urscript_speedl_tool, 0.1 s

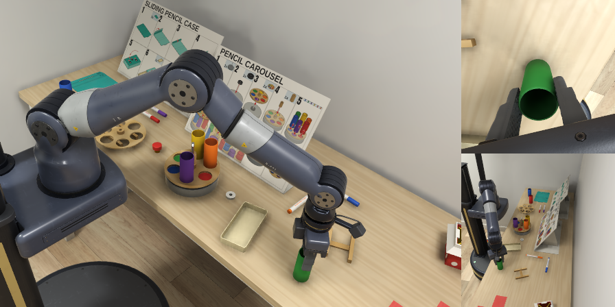R 234 828 651, -1 100 0, -7 0 -100, 38. Base. Camera 907, 5 63 77, 100 -7 0

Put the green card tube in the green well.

speedl(in_tool([-0.109, -0.059, -0.138, 0.02, 0.06, -0.09]), a=5)
rq_move(175)
set_base([0.000, 0.000, 0.00])
